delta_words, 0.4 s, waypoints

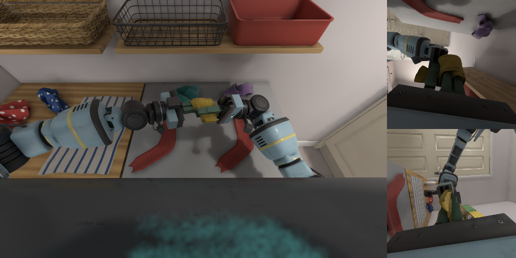R 22 360 307, -95 -18 -26, 22 -96 -14, 4. L 20 376 349, 93 18 33, -31 -15 94, 3. Base. Head 0 56. Camera 576, 0 83 56, 100 0 0

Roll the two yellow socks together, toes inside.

R left 1 down 6 near 3 tipaway 13 cw 2 tipleft 5 close 4 L left 1 up 8 away 3 tipaway 13 cw 2 tipleft 5 close 3 B500500500 E500499
